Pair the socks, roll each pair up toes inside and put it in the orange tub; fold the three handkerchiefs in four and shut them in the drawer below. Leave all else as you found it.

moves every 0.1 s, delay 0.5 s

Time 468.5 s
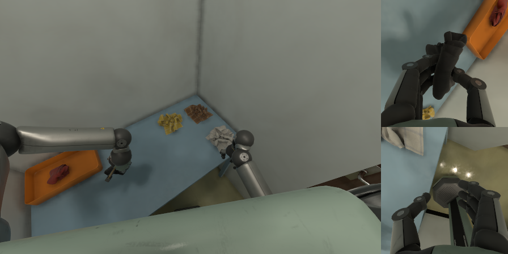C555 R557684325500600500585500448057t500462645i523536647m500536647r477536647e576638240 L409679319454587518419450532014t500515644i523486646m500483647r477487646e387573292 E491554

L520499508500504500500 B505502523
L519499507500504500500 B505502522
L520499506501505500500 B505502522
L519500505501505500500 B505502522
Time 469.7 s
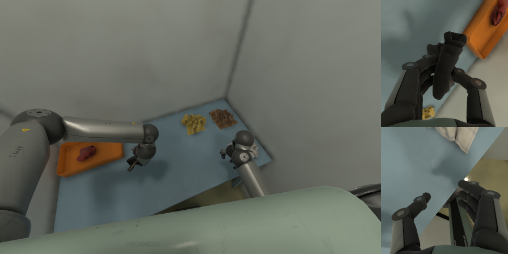C555 R557684325500600500585500448057t500462645i523536647m500536647r477536647e576638239 L435679330459587528428450548014t500515644i523486646m500483647r477487646e405577303 E491554

L513499502500503500500 B503501515
L513499501500503500500 B503501514
L512499501500503500500 B503501513
L511499501500503500500 B503501513
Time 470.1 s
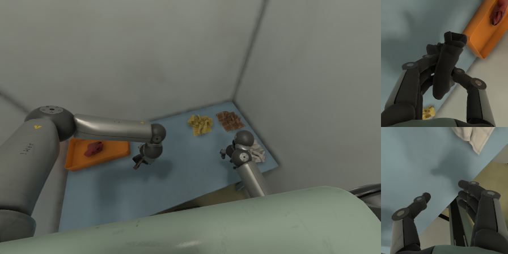C555 R557684325500600500585500448057t500462645i523536647m500536647r477536647e576638240 L442679333460587530431450552014t500515644i523486646m500483647r477487646e411577306 E491554

L511499501 B502501512
L509499501500502500500 B502501511
L509499500 B502501509
L508499500500502500500 B502501508
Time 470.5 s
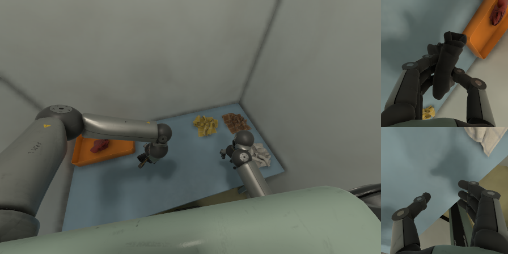C555 R557684325500600500585500448057t500462645i523536647m500536647r477536647e576638240 L448679334462587532434450556014t500515644i523486646m500483647r477487646e416577308 E491554

L506499500500502500500 B502501507
L505499500 B501501507
L505499500500501500500 B501500506
L504499499 B501500504
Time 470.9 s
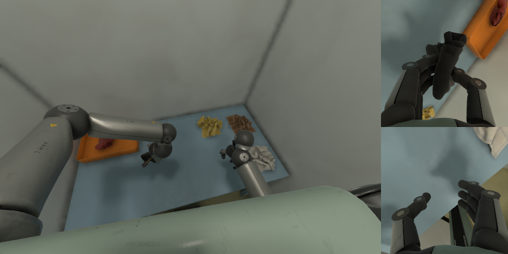C555 R557684325500600500585500448057t500462645i523536647m500536647r477536647e576638239 L453679335463587533436450558014t500515644i523486646m500483647r477487646e419578309 E491554

L503499499500501500500 B501500503
hold
hold
hold
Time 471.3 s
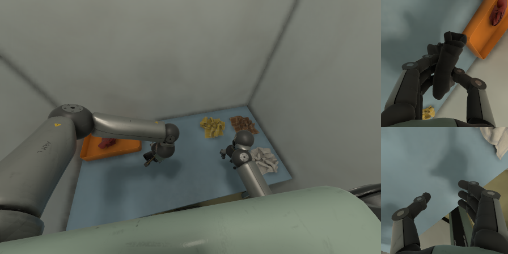C555 R557684325500600500585500448057t500462645i523536647m500536647r477536647e576638239 L456679336463587534437450559014t500515644i523486646m500483647r477487646e422578309 E491554

hold
hold
L494498503500502500500e495492501
L486498508500504500500e488488500
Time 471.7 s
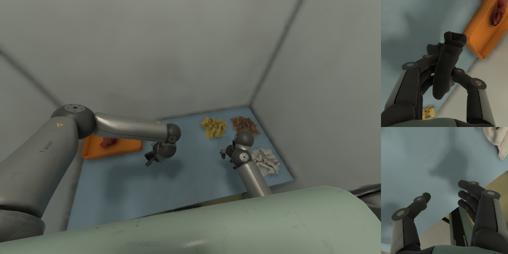C555 R557684325500600500585500448057t500462645i523536647m500536647r477536647e576638239 L457679336464587534438450560014t500515644i523486646m500483647r477487646e423578310 E491554

L479497513500505500500
L474497515500506500500
L470497518500508499500
L468498520500508499500
L467498521500508500500
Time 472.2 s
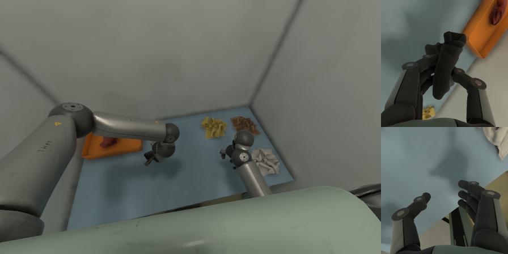C555 R557684325500600500585500448057t500462645i523536647m500536647r477536647e575638239 L455679337464587535439450561014t500515644i523486646m500483647r477487646e422577310 E491554

L468498522500509500500
L469498522501509500500e476485489
L469499521501508500500
L469498522500508500500
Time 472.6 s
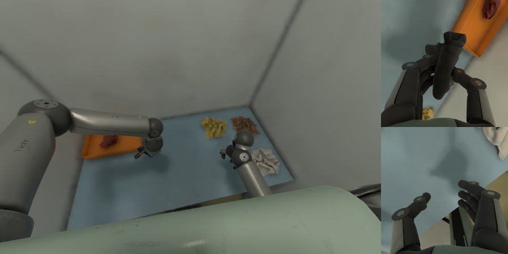C555 R557684325500600500585500448057t500462645i523536647m500536647r477536647e576638239 L444678345468587538445450567014t500515644i523486646m500483647r477487646e410572307 E491554

L469498522500509500500e479498485
L469499522500509500500e479505483
L468501521500508500500e483507485
L469502522500508500500e490503491
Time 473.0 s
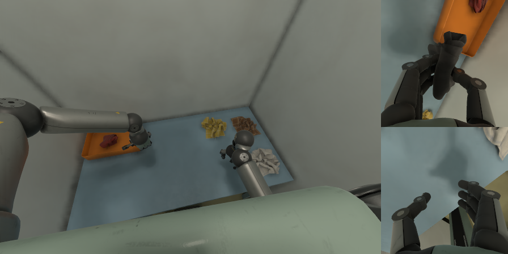C555 R557684325500600500585500448057t500462645i523536647m500536647r477536647e576638239 L430678355473587542454450573014t500515644i523486646m500483647r477487646e398566302 E491554

L471503523501508500500
L471504524501508500500e496508495
L471506522500507500500e499512497
L474506520500507500500
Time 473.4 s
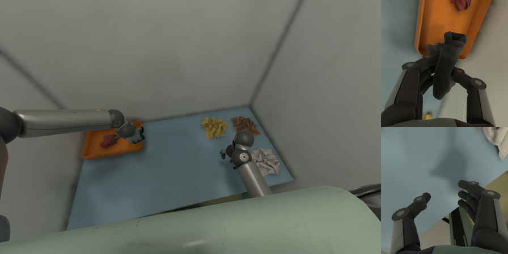C555 R557684325500600500585500448057t500462645i523536647m500536647r477536647e576638239 L416678365479587545463450579014t500515644i523486646m500483647r477487646e389565296 E491554

L479505518501506500500
L484504512500504500500
L490501508500503500500
L495500504
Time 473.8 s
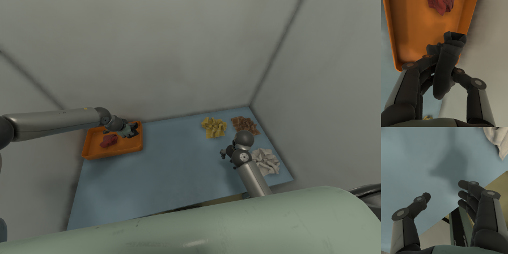C555 R557684325500600500585500448057t500462645i523536647m500536647r477536647e576638239 L403680376484587547472450582014t500515644i523486646m500483647r477487646e386566292 E491554

hold
hold
hold
hold
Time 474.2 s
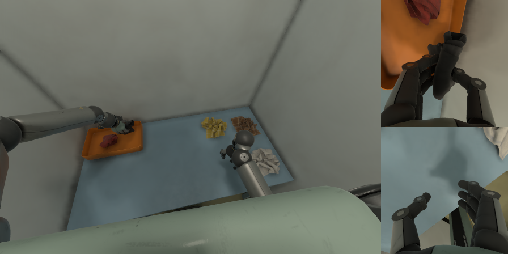C555 R557684325500600500585500448057t500462645i523536647m500536647r477536647e576638239 L394682383488587548479450584014t500515644i523486646m500483647r477487646e387570293 E491554

E508499
E530494
E562488
E587483
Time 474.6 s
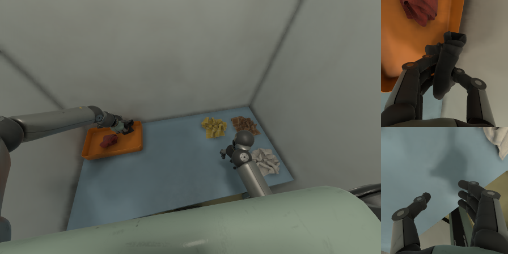C555 R557684325500600500585500448057t500462645i523536647m500536647r477536647e576638239 L393683384488587548479450584014t500515644i523486646m500483647r477487646e387570293 E491554

E596481
E582484
E552490
hold
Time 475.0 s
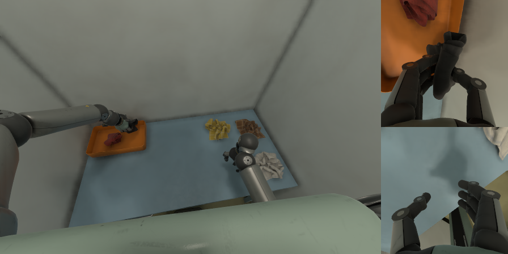C554 R561684322500600500583500445057t500462645i523536647m500536647r477536647e576638236 L399683388490587549483450585014t500515644i523486646m500483647r477487646e390570297 E494554

hold
L500498499
hold
hold
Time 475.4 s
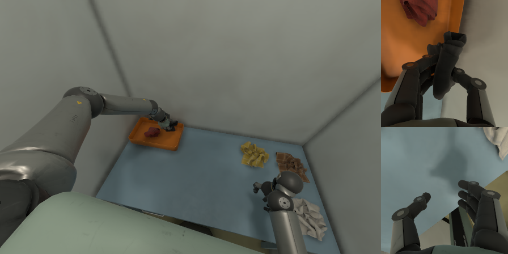C550 R591685291500600500554500416057t500462645i523536647m500536647r477536647e571640206 L469684416510587549518450585014t500515644i523486646m500483647r477487646e424572336 E517549

hold
hold
hold
hold
hold
